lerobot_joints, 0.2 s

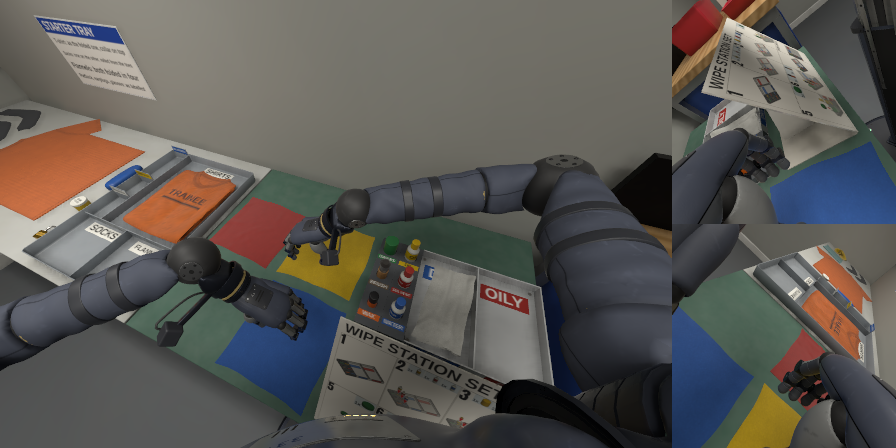R joints 83 32 -103 110 65 -40 21, 458 15 170, 1 1 -100, 40 92 1, 57, tips 15 10 125, 21 83 126, 4 83 126, -12 84 122, -28 85 109. L joints 51 51 -72 130 90 -66 -45, 297 87 170, 0 -2 -100, 40 92 -2, 57, tips 15 -11 124, 21 -82 125, 4 -83 126, -12 -83 121, -28 -86 110. Torso joints 801. Base. Head -8 50. Camera 127 -10 688, 64 -9 -77, -14 -99 0
{"right_j1.pos": 82.9, "right_j2.pos": 31.6, "right_j3.pos": -103.2, "right_j4.pos": 109.8, "right_j5.pos": 64.9, "right_j6.pos": -40.3, "right_j7.pos": 21.2, "right_grip.pos": 60, "right_thumb_x.pos": 14.6, "right_thumb_y.pos": 10.2, "right_thumb_z.pos": 124.5, "right_index_x.pos": 21.3, "right_index_y.pos": 82.6, "right_index_z.pos": 125.7, "right_middle_x.pos": 4.0, "right_middle_y.pos": 82.8, "right_middle_z.pos": 125.8, "right_ring_x.pos": -12.4, "right_ring_y.pos": 83.6, "right_ring_z.pos": 121.7, "right_little_x.pos": -27.8, "right_little_y.pos": 85.1, "right_little_z.pos": 108.8, "left_j1.pos": 51.3, "left_j2.pos": 51.5, "left_j3.pos": -71.8, "left_j4.pos": 129.5, "left_j5.pos": 89.5, "left_j6.pos": -65.9, "left_j7.pos": -45.2, "left_grip.pos": 59, "left_thumb_x.pos": 15.0, "left_thumb_y.pos": -10.9, "left_thumb_z.pos": 124.4, "left_index_x.pos": 21.3, "left_index_y.pos": -82.4, "left_index_z.pos": 125.4, "left_middle_x.pos": 4.0, "left_middle_y.pos": -82.6, "left_middle_z.pos": 125.6, "left_ring_x.pos": -12.1, "left_ring_y.pos": -82.9, "left_ring_z.pos": 121.3, "left_little_x.pos": -27.6, "left_little_y.pos": -85.9, "left_little_z.pos": 109.6, "t1.pos": 801.2, "forward.pos": 0.0, "left.pos": 0.0, "turn_left.pos": 0.0, "pan.pos": -7.9, "tilt.pos": 50.0}

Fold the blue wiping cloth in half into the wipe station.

{"right_j1.pos": 76.7, "right_j2.pos": 29.6, "right_j3.pos": -102.0, "right_j4.pos": 113.3, "right_j5.pos": 49.1, "right_j6.pos": -45.4, "right_j7.pos": 37.4, "right_grip.pos": 60, "right_thumb_x.pos": 14.7, "right_thumb_y.pos": 10.3, "right_thumb_z.pos": 124.5, "right_index_x.pos": 21.3, "right_index_y.pos": 82.4, "right_index_z.pos": 125.7, "right_middle_x.pos": 4.0, "right_middle_y.pos": 82.9, "right_middle_z.pos": 125.8, "right_ring_x.pos": -12.4, "right_ring_y.pos": 83.8, "right_ring_z.pos": 121.7, "right_little_x.pos": -27.7, "right_little_y.pos": 85.3, "right_little_z.pos": 108.8, "left_j1.pos": 47.5, "left_j2.pos": 56.6, "left_j3.pos": -73.2, "left_j4.pos": 130.1, "left_j5.pos": 91.1, "left_j6.pos": -65.8, "left_j7.pos": -56.1, "left_grip.pos": 59, "left_thumb_x.pos": 15.1, "left_thumb_y.pos": -11.0, "left_thumb_z.pos": 124.4, "left_index_x.pos": 21.2, "left_index_y.pos": -82.5, "left_index_z.pos": 125.4, "left_middle_x.pos": 4.0, "left_middle_y.pos": -82.7, "left_middle_z.pos": 125.6, "left_ring_x.pos": -12.1, "left_ring_y.pos": -82.3, "left_ring_z.pos": 121.7, "left_little_x.pos": -27.1, "left_little_y.pos": -85.1, "left_little_z.pos": 109.6, "t1.pos": 801.1, "forward.pos": 0.0, "left.pos": 0.0, "turn_left.pos": 0.0, "pan.pos": -7.7, "tilt.pos": 50.0}
